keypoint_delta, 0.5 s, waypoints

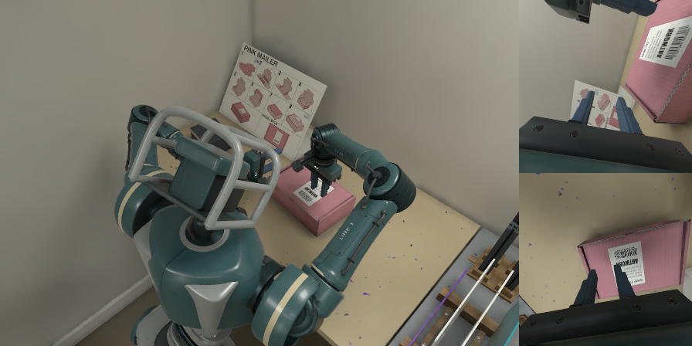R 186 939 853, 2 100 0, -63 1 78, 31. L 59 911 958, 74 16 65, -12 99 -11, 40. Base. Camera 1089, 0 71 70, 100 -1 0

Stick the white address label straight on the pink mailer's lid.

R460562527500500502500499502 L500500500500500500500500500 B500500500
